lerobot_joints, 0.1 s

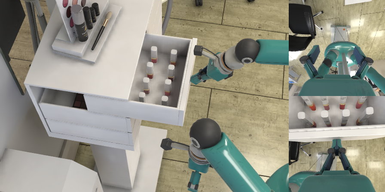R joints -10 3 95 -23 50 6, 533 -233 65, 59 8 -81, 14 -99 0, 0. L joints -33 24 54 -18 113 28, 426 104 140, 0 0 -100, 0 -100 0, 96. Torso joints 582. Camera 357 593 1332, 21 -48 -85, -94 -35 -4
{"right_j1.pos": -10.3, "right_j2.pos": 3.3, "right_j3.pos": 94.9, "right_j4.pos": -23.2, "right_j5.pos": 49.5, "right_j6.pos": 5.5, "right_grip.pos": 0, "left_j1.pos": -33.4, "left_j2.pos": 23.7, "left_j3.pos": 53.8, "left_j4.pos": -18.0, "left_j5.pos": 112.7, "left_j6.pos": 27.9, "left_grip.pos": 100, "t1.pos": 581.9}

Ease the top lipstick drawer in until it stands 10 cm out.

{"right_j1.pos": -10.2, "right_j2.pos": 6.4, "right_j3.pos": 91.4, "right_j4.pos": -23.0, "right_j5.pos": 49.7, "right_j6.pos": 5.3, "right_grip.pos": 0, "left_j1.pos": -33.3, "left_j2.pos": 23.8, "left_j3.pos": 53.6, "left_j4.pos": -18.0, "left_j5.pos": 112.8, "left_j6.pos": 27.7, "left_grip.pos": 100, "t1.pos": 581.9}
